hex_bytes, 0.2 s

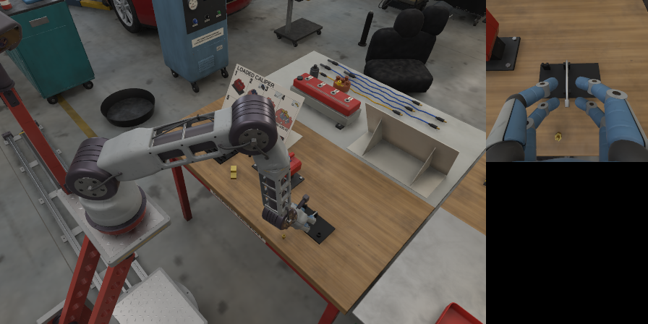R 223 1056 680, 47 76 44, 68 0 -73, 26, tips 18 -21 146, 18 21 147, -18 21 147, -18 -21 147. Base. Camera 1149, 0 74 67, 100 1 0

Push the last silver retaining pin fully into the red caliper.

7DB8038378097F6806CB9800800800800800800800800800800800800800800800
